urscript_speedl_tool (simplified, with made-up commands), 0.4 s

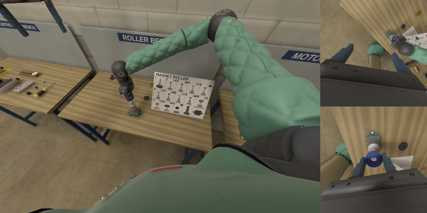R -200 534 481, 0 100 0, 12 0 99, 47. L -412 143 444, 0 100 0, 95 0 31, 110. Base. Head -18 53. Camera 732, 0 80 60, 100 -1 0

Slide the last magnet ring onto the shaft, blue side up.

right: speedl(in_tool([-0.001, -0.001, 0.007, 0.00, 0.01, 0.02]), a=5)
right: rq_move(170)
left: speedl(in_tool([-0.002, 0.000, -0.001, 0.00, 0.00, 0.00]), a=5)
left: rq_move(0)
set_base([0.000, 0.000, 0.000])
set_head([0.00, 0.00])
